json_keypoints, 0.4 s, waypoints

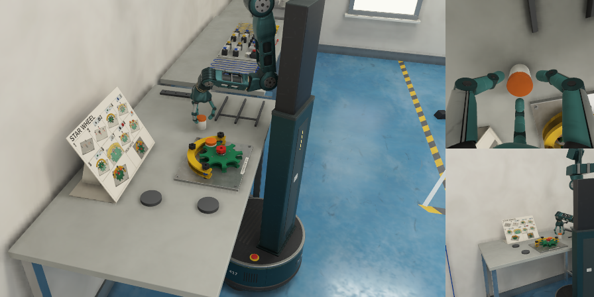R 292 99 62, 0 0 -100, -88 47 0, 64, tips 0 -39 153, 36 21 152, -35 20 153. Base. Camera -635 1573 1053, 40 -73 -56, -87 -49 2
{"arm": {"points": [292.2, 99.1, 182.1, 329.5, 78.9, 62.2, 255.2, 118.2, 61.9], "thumb": [0.0, -39.2, 152.5], "index": [35.8, 20.7, 152.3], "middle": [-34.9, 20.2, 152.7]}, "base": [0.0, 0.0, 0.000]}

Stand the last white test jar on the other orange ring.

{"arm": {"points": [292.0, 98.4, 177.7, 322.9, 82.3, 57.7, 261.5, 114.6, 57.6], "thumb": [0.0, -31.1, 152.5], "index": [29.7, 17.5, 152.3], "middle": [-27.4, 15.7, 152.7]}}
